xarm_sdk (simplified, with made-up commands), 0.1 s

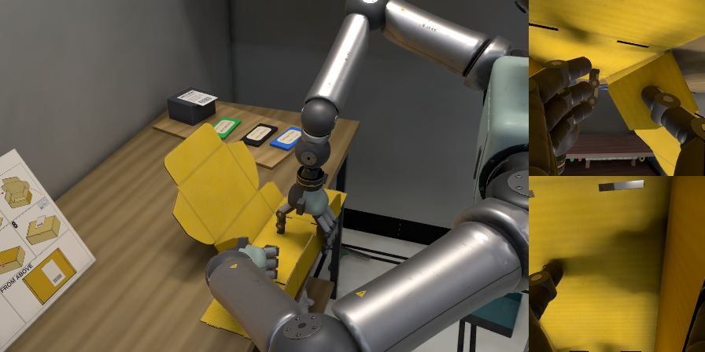R 462 -72 16, 5 0 -100, -100 7 -5, 100, tips 0 -60 145, 23 58 147, 0 58 147, -23 58 147. L 532 82 53, 15 -81 -57, 98 19 -1, 44, tips 0 32 145, 23 -31 147, 0 -30 146, -23 -31 147. Base. Camera 201 864 799, 30 -79 -54, -94 -35 -2
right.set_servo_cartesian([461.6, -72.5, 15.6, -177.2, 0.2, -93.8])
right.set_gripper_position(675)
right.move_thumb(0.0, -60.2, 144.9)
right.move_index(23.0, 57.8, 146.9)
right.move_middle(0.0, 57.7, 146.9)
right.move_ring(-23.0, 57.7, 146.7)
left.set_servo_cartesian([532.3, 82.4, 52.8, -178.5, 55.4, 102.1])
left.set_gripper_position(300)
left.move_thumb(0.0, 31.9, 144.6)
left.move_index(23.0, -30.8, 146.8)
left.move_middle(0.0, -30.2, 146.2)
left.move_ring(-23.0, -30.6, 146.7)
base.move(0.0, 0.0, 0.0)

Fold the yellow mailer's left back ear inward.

right.set_servo_cartesian([459.9, -72.9, 8.5, -179.1, 0.1, -93.7])
right.set_gripper_position(573)
right.move_thumb(0.0, -56.8, 145.9)
right.move_index(23.0, 58.4, 146.5)
right.move_middle(0.0, 58.2, 146.4)
right.move_ring(-23.0, 58.3, 146.5)
left.set_servo_cartesian([536.6, 47.2, 49.0, -180.1, 55.7, 104.8])
left.set_gripper_position(299)
left.move_thumb(0.0, 31.3, 144.4)
left.move_index(23.0, -30.7, 146.9)
left.move_middle(0.0, -30.9, 147.0)
left.move_ring(-23.0, -30.2, 146.7)
